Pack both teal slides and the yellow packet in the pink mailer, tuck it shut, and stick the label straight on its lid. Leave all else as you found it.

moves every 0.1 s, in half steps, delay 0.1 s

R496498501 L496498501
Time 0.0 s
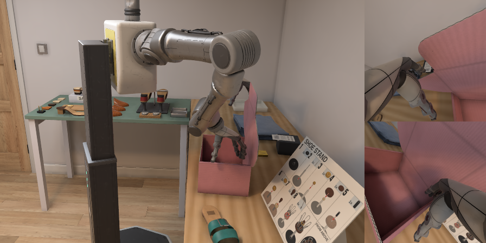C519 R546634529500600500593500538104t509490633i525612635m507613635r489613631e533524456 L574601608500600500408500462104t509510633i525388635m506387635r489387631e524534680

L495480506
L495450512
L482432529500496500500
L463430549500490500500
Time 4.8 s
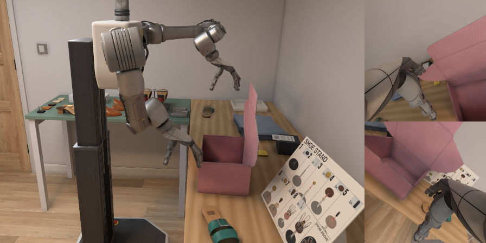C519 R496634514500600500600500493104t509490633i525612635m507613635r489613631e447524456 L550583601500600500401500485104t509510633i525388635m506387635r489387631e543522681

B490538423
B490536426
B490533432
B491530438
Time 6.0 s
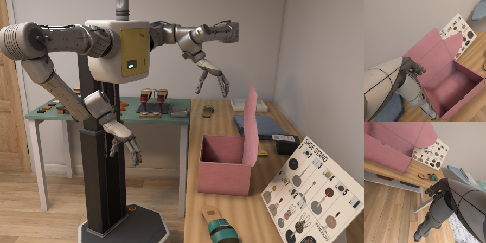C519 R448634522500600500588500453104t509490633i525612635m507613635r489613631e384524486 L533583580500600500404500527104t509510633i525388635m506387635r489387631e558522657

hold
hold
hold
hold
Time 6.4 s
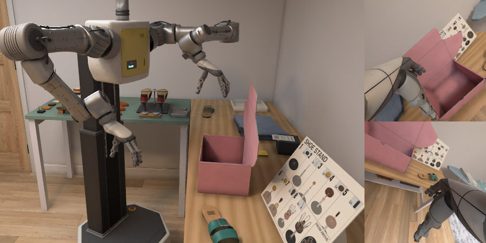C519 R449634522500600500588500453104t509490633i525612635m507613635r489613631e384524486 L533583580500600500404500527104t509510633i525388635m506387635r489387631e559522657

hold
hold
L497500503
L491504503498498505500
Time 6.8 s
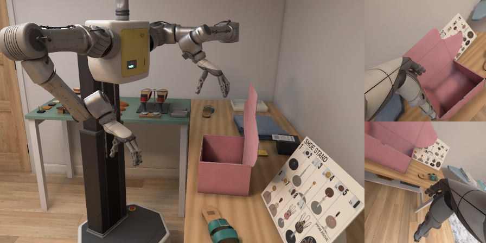C519 R449634522500600500588500453104t509490633i525612635m507613635r489613631e384524486 L533583580500600500404500527104t509510633i525388635m506387635r489387631e559523657

L484508504494496513500
L475514503491494521500
L467520502487492528500e507534519
L455522500485490535500e506538521
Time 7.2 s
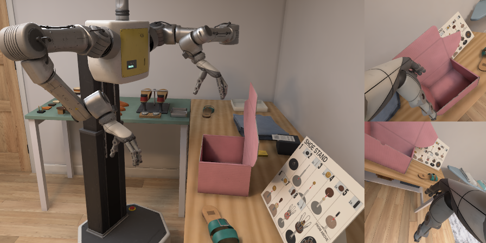C519 R449634522500600500588500453104t509490633i525612635m507613635r489613631e384524486 L529585579488599495403490524104t509510633i525388635m506387635r489387631e559528660

L446522499482486543500e503552525
L440518499480482550500e504562535
L435510498479476559500e499572539
L433502497478470566500e498576548
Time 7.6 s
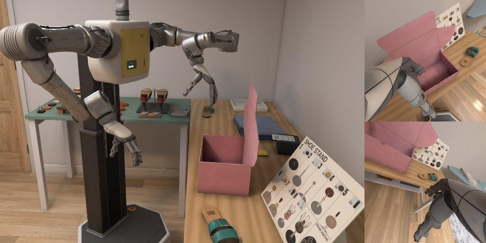C519 R449634522500600500588500453104t509490633i525612635m507613635r489613631e384524486 L516589578458588479409461516104t509510633i525388635m506387635r489387631e560540666

L433492497478466572500e492586552
L439478497479460580500e486592559
L450462497479454587500e480592567
L465450498481450592500e474592574
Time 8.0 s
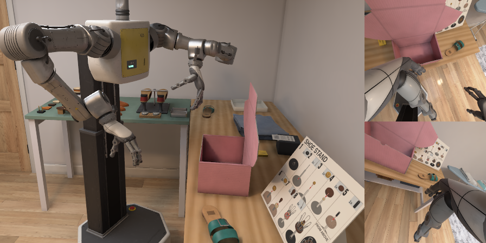C519 R449634522500600500588500453104t509490633i525612635m507613635r489613631e384524486 L501585575429550451441420504104t509510633i525388635m506387635r489387631e557558678

L485438501483446598500e464596580
L511430507486442606500e453596586
L540428515487440609500e444594591
L569432525489436615500e433590595
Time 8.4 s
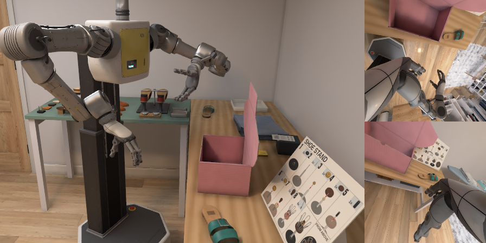C519 R449634522500600500588500453104t509490633i525612635m507613635r489613631e384524486 L501569574441492420509400503104t509510633i525388635m506387635r489387631e549577696

L596442539493436618500e423584597
L621458555492436621500e413576599
L641480574490436623500e403570600
L653502595489436626500e396560599
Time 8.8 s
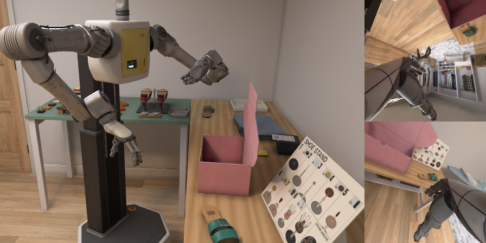C519 R449634522500600500588500453104t509490633i525612635m507613635r489613631e384524486 L526557582507463407576442528104t509510633i525388635m506387635r489387631e532591717

L656526615487436625500e389550597
L653550635483436621500e385536592
L644572658480436618500e382524591
L627590675477434615500
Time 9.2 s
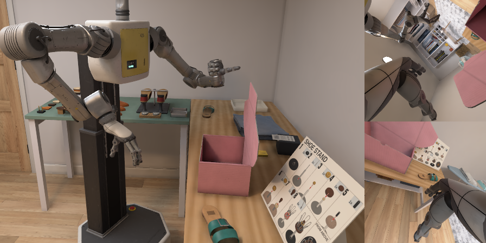C519 R449634522500600500588500453104t509490633i525612635m507613635r489613631e384524486 L561565608569494428572521567104t509510633i525388635m506387635r489387631e509597738

L604604688475432610500
L580612697474430602500
L554614702474428595500
L529614705473428589500e398466564
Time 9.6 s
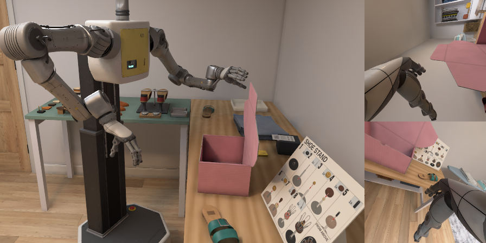C519 R449634522500600500588500453104t509490633i525612635m507613635r489613631e384524486 L583590650580547462498565576104t509510633i525388635m506387635r489387631e486595755

L505608703474426580500e402458558
L483598696475426571500e410454551
L465588686477428564500
L452576674481432558500
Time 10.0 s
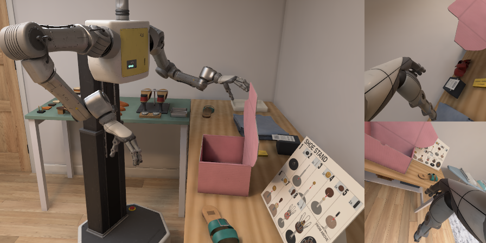C519 R449634522500600500588500453104t509490633i525612635m507613635r489613631e384524485 L582614693554582484429555543104t509510633i525388635m506387635r489387631e466584767

L442562660485434551500e436444534
L437550645488438543500e445444529
L432542632491442538500e451446524
L433532617495446532500e458450520
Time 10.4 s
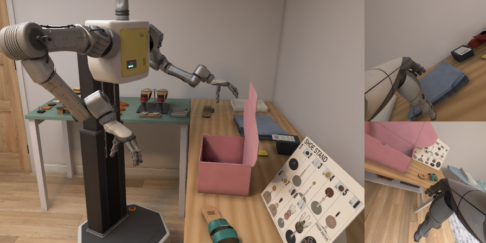C519 R449634522500600500588500453104t509490633i525612635m507613635r489613631e384524485 L569627726527596491404527497104t509510633i525388635m506387635r489387631e453572773

L435522601498452529500e466454517
L442514584498460524500e473460512
L450510566498466518500e478466510
L458506552499472515500e484472508
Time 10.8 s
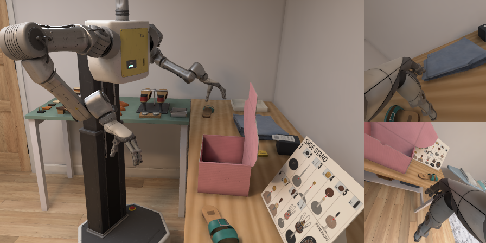C519 R449634522500600500588500453104t509490633i525612635m507613635r489613631e384524485 L555632747511599494407508465104t509510633i525388635m506387635r489387631e446563776

L467504538500480511500e489478506
L479500525500488506500
L490500512501494504500
hold
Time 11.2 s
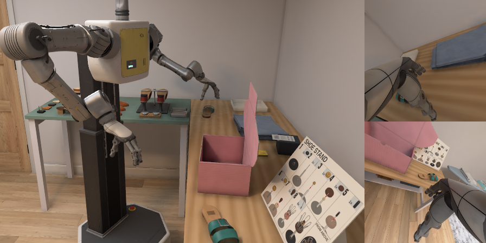C519 R449634522500600500588500453104t509490633i525612635m507613635r489613631e384524485 L549633754505600494412501452104t509510633i525388635m506387635r489387631e444560777

hold
hold
hold
L497500499
hold
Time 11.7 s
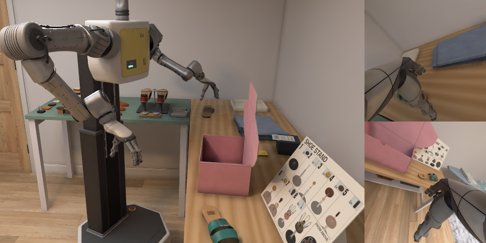C519 R449634522500600500588500453104t509490633i525612635m507613635r489613631e384524485 L549633754504600494412501452104t509510633i525388635m506387635r489387631e444560777

L499500498
L499498498
hold
hold
R520504484502506499500e506506498 L496510518501490502500
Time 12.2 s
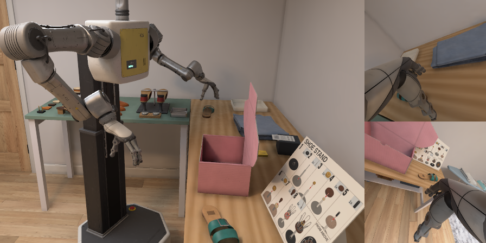C519 R449634522500600500588500453104t509490633i525612635m507613635r489613631e384524485 L549633753504600495412501452104t509510633i525388635m506387635r489387631e444560777

R542512465502510499500e512512493 L493522539501482502500
R562516449502516499500e529518491 L498530558499474503500
R574518440503520497500e547516489 L503536571500468504500
R582518440503522497500 L508540580500466506500
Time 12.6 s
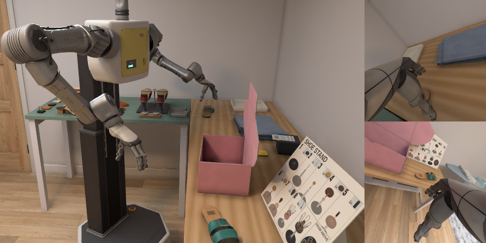C519 R459637514500600502584501445104t509490633i525612635m507613635r489613631e390528484 L548638763503600495420499439104t509510633i525388635m506387635r489387631e445565776

R584516439503522497500 L514540582502466506500
R583518441503524497500 L519540585502466506500e536528493
R583518441502526495500 L521536584501466504500e542524493
R583518443502526495500 L521532584501466504500
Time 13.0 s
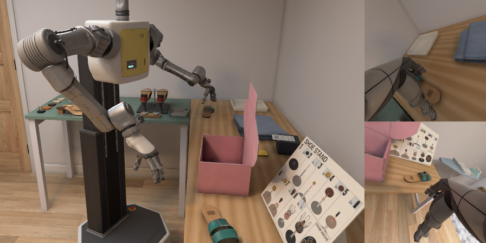C519 R477641501503600506573502432104t509490633i525612635m507613635r489613631e403532482 L552647781500600495438496422104t509510633i525388635m506387635r489387631e452571774

R584518445503526497500e568524498 L520528582501466504500
R584520445503526497500e573520501 L518520583502466506500
R585518447503526497500e574522504 L517512585502466506500
R585516447503526497500e571524508 L513504587501466504500
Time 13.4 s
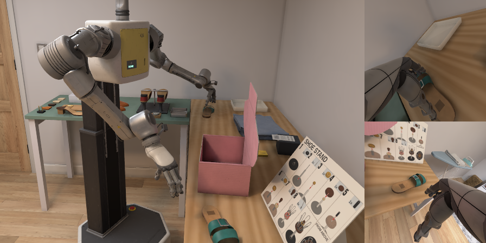C519 R496646489506599508559503419104t509490633i525612635m507613635r489613631e418537482 L556653798497600494460493409104t509510633i525388635m506387635r489387631e463575772

R584516445502524495500e573528511 L508502585501468504500
R584516445502524495500e574526515 L501512566501476504500
R586512444503524497500e575526519 L497520544503484503500
R584510445501524497500e577528523 L498516522
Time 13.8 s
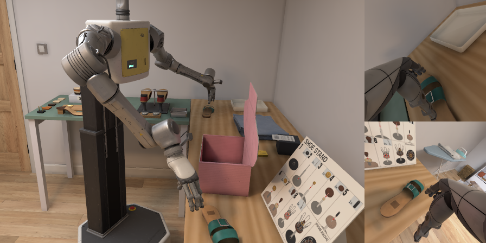C519 R515649478511599510543505410104t509490633i525612635m507613635r489613631e433542485 L557656814495600493480492402104t509510633i525388635m506387635r489387631e472577770

R583512443501524497500e579530528 L498504507502498499500
R583512443501522497500e583532535
R579514447501520497500e579536541
R557524459499514498500e564542540
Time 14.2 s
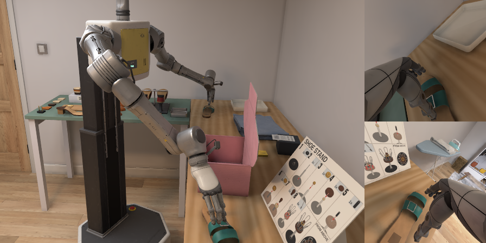C519 R534652466514598511527507404104t509490633i525612635m507613635r489613631e450548492 L557658816495600494482493402104t509510633i525388635m506387635r489387631e473578770

R535530474499510498500e549540535
R514522486e525530523
Re510516509
hold
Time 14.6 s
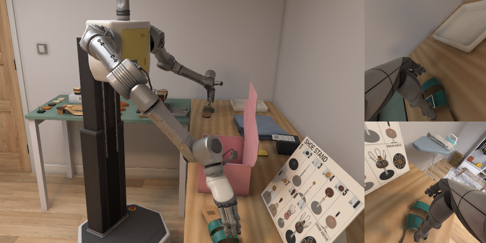C519 R542657461515598511522508403104t509490633i525612635m507613635r489613631e456554496 L557658816495600494482493402104t509510633i525388635m506387635r489387631e472577770

hold
hold
R497500499
hold
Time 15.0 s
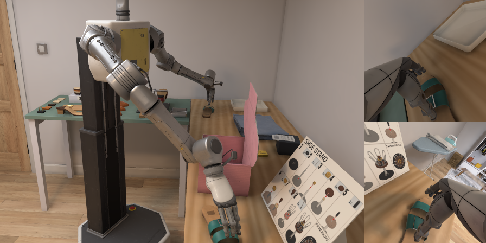C519 R541657461515598511522507403104t509490633i525612635m507613635r489613631e456554496 L557658816495600494482493402104t509510633i525388635m506387635r489387631e473578770

R495498498
hold
hold
hold
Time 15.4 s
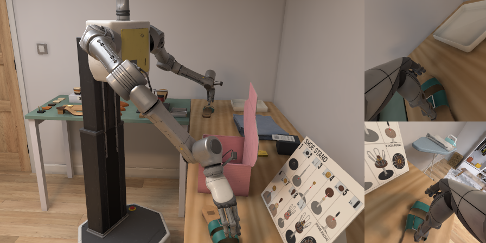C519 R541657461515598511522507403104t509490633i525612635m507613635r489613631e456554496 L557658816495600494482493402104t509510633i525388635m506387635r489387631e473578770

Re496512501
Re483530500
R496500500e470544500
Re472550504
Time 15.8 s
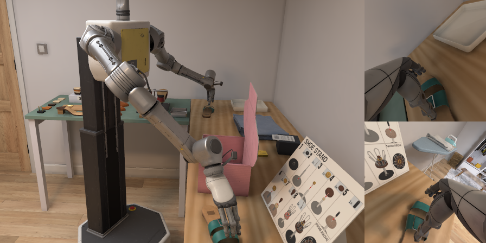C519 R541657461515598511522507403104t509490633i525612635m507613635r489613631e452559496 L557658816495600494482493402104t509510633i525388635m506387635r489387631e473578770

Re475552507
R497500499499500498500e476554511
Re480554514
Re484554519
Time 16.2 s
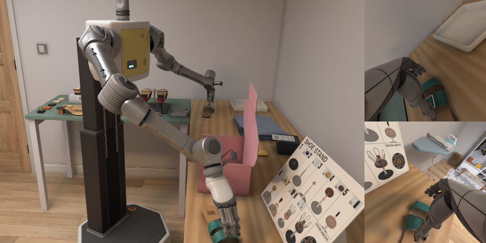C519 R541657461515598510522507403104t509490633i525612635m507613635r489613631e447569498 L557658816495600494482493402104t509510633i525388635m506387635r489387631e473578770

Re487554522
Re490554525
R496500500e494554530
Re497552533
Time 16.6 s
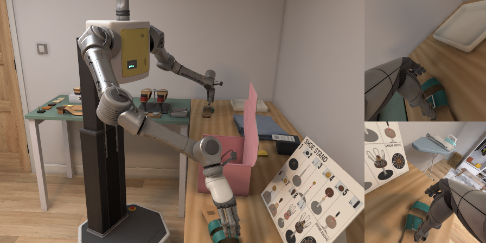C519 R541657461515598511522507403104t509490633i525612635m507613635r489613631e444581502 L557658816495600494482493402104t509510633i525388635m506387635r489387631e473577770

Re502548535
hold
hold
R497498499
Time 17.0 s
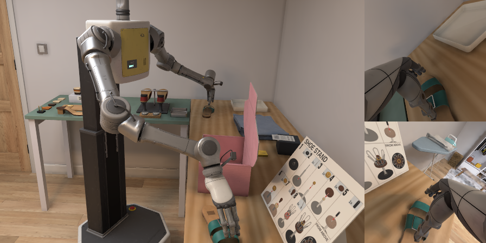C519 R541657461515598511522507403104t509490633i525612635m507613635r489613631e443587507 L557658816495600494482493402104t509510633i525388635m506387635r489387631e473577770

hold
hold
R494524500500496500500t500502501i500498501m500498500r500498500 L492520501t500498501i500502501m500502500r500502500
R491548503500494500500t501506501i500494501m500494500r500494500 L485542501500498500500t501494501i500506501m500506500r500506500
R491556503500496500500t501509501i500491501m500491500r500491500 L487552500t501491501i500509501m500509500r500509500
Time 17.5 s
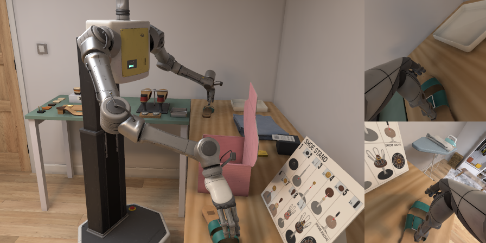C519 R540661461515598511524507403104t509491633i525611635m507612635r489612631e444589508 L556661816495600494482493402104t509509633i525389635m506388635r489388631e473580768

R494548502t502510500i500492499m500489500r500489500 L496548500t502490500i500508499m500511500r500511500
R496530500t502510500m500489500r500489500 L497532499t501495500i500503498m500511500r500511500
Rt499496500m500489500r500489500 Lt499503500m500511500r500511500
Ri500498499m500488500r500489500 Li500503499m500511500r500511500
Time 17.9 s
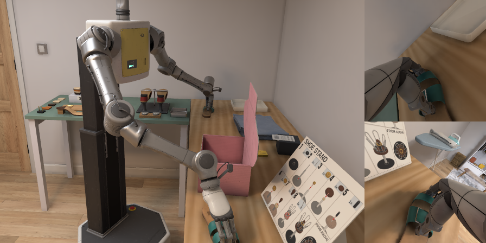C519 R540669462515598511525507403082t511501634i525600636m507600635r489599631e446591511 L556669816495600494483493402084t510501634i524399636m506401635r489401631e475584766

Ri500494500m500488500r500489500 Li500507500m500511500r500511500
Ri500490500m500495500r499500500 Li500510500m500505500r500499500
Ri500489500m500495500r500502500 Li500512500m500505500
Ri501500500m500500501r500499500 Li501500500m500501500r500500499
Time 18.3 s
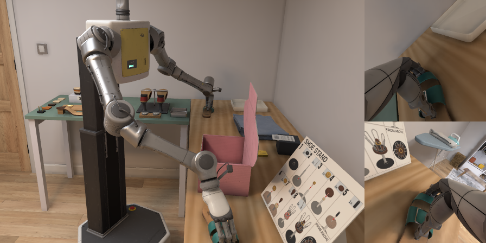C519 R540669461515598511525507403082t509492634i525594635m507588635r488592631e446591511 L556670816495600494483493402082t509508633i524407635m506412635r489407631e475584766

R498498501t500511502i500498500m500498500r500499500 Lt500489502i500501500m500502499r500501500
R498494501t500520503i499494500m500496499r500498500 L497494499t500480503i500505500m500504499r500503500
R497476499t500524503i499489500m500494499r500497500 L497474499t500476502i499510500m500505499r500504500
R497456499t500520502i499487500m500495499r500495500 L498454501t500480502i499511500
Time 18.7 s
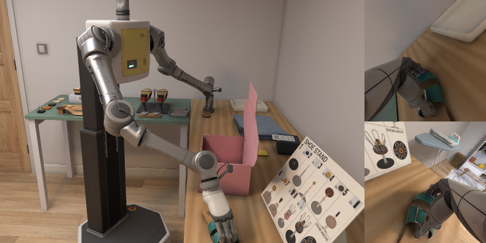C519 R540668462515598511525507403075t510498635i525594635m507585635r488592631e445591511 L556669816495600493483493402074t510501635i525407635m506415635r489405631e474583766

R497444499t499518500i499485499m500495499 L496444501t499482500i499513499m500506499r500506500
R498440501500498500500t499517500i499485499r500494500 L496446500t499484500i499514499r500506500e489468521
R499436509500490500500t498516500 L497466499t498484500r500506500
R501438519502480499500t498515501r500494499 Lt498484500r500506500
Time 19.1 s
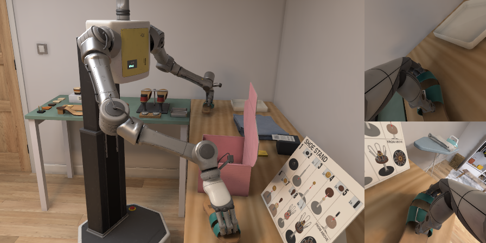C519 R540657462515598510526506404068t511503635i524591635m507582634r488590632e440587505 L555659816495600494483494402067t511498635i524410635m506419634r489408631e471578770

R499450522502478499500t497514501m500498500 Lt498484500i500511500m500502500
R499464520502482499500t497515501r500494499 Lt498484500r500505500
R498480511t497515501m500499500 Lt497484500r500505500
Rt497516501i500489500e504490494 Lt497485500
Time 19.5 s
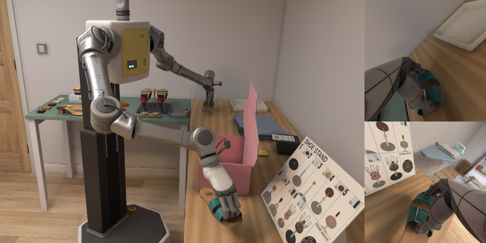C519 R540647467514598512539506408067t511502635i524590635m507581634r488587631e435585502 L556658816495600494483493402065t511497635i525411635m506420634r489409631e471578770

Rt496515501 Lt497485500
Rt496515500 Lt496485500r500505499
Rt496515500 Lt496485500
Rt496515500 Lt496485500
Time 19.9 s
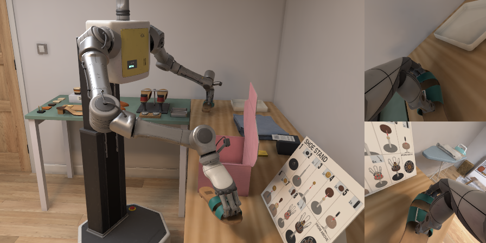C519 R540647467514598513539507408066t511503635i525590635m507581634r488587631e436584501 L556658816495600494483493402064t511496635i525412635m506420634r489410631e471578770

Rt495514500 L496496500t496485500r500505500
R496496500t495514500 Lt495485500
R496496500501500502500t494514500 Lt495485500
Rt494514500 Lt495485500
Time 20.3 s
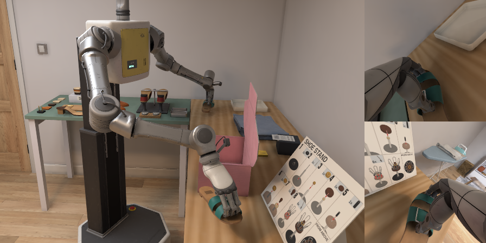C519 R540647467514598513539507408065t511503635i525590635m507581634r488587631e435583501 L555658816495600494483493402064t511496635i525412635m506420634r489411631e471578770

Rt494513500 Lt495485500
Rt495517499i499485499m500496500 Lt495481499i500513499m500505500
Rt494517499r501496500 L496494482500506500500t495481499
Rt494517499 L496490455500516500500t495481499m500504500
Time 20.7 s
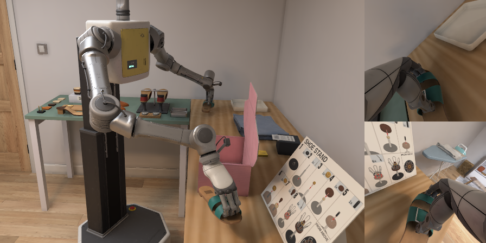C519 R540647467513598513539507408064t511504634i525589635m507579634r489586631e436583501 L556658816495600494482493402063t511496634i525412635m506421635r489411631e470577770

Rt494517499r500496500 L495488425500524500500t495481499r500505500
Rt494517499m500499500 L498488403498532501500t494481499
Rt493517499r500496500 L498488392498536501500t494481499e469490507
Rt493517500r500496500 L500488387497536499500t494481499r500505499e477490507
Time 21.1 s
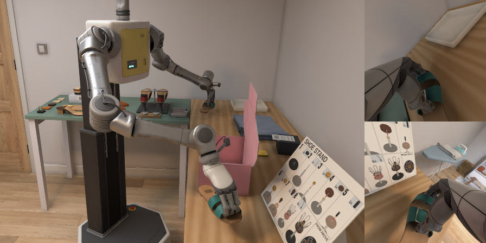C519 R540647467513598513539507408062t511504634i525587636m507578635r489585631e436583501 L555656799494600496463494407062t511496634i525413635m507422635r489412631e463576772

Rt493516500 L502488386497538499500t494482499e484492504
Rt492516500 L503488388498538501500t493482499e493494503
Rt492517500i500488499 L505488387498538501500t493482499e501498502
R497498499t492517499r500496500 L505486387496536501500t493481499e509498501
